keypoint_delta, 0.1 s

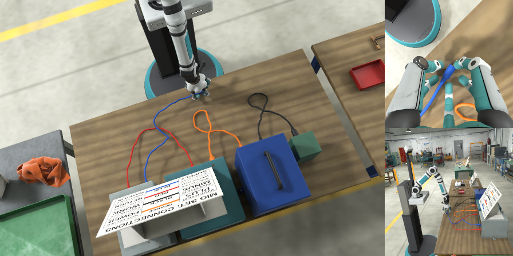R -105 1461 710, 13 99 8, 20 5 -98, 46, tips 0 -31 146, 29 -10 146, 18 25 147, -18 25 147, -30 -10 147. Base. Camera 1490, -9 94 33, 99 10 0

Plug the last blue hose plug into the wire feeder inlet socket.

R500510501502501494500500503t500500500i500500500m500500500r499500500l500500500
